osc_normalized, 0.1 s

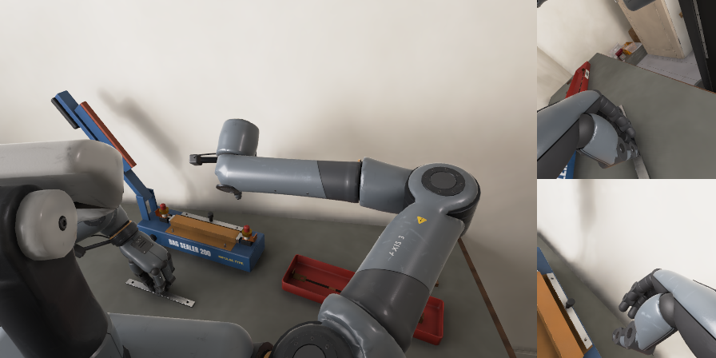R 578 -34 203, 6 1 -100, 99 15 6, 25, tips 17 26 124, 25 67 125, 6 67 125, -13 40 66. L 398 143 33, -2 -5 -100, 27 96 -5, 8, tips 16 -34 124, 25 -59 125, 6 -58 125, -13 -40 66. Camera -93 -185 673, 83 9 -55, 10 -99 -2

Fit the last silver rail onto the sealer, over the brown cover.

[0.000, 0.000, 0.000, 0.000, 0.000, 0.000, 0.49, 0.000, 0.000, 0.000, 0.000, 0.000, 0.000, 0.000, 0.000, 0.000, 0.000, 0.000, 0.000, 0.002, -0.003, 0.004, 0.000, 0.000, 0.000, 1.00, 0.006, -0.016, -0.008, 0.000, 0.009, -0.001, 0.000, 0.000, 0.000, 0.000, 0.000, 0.000]
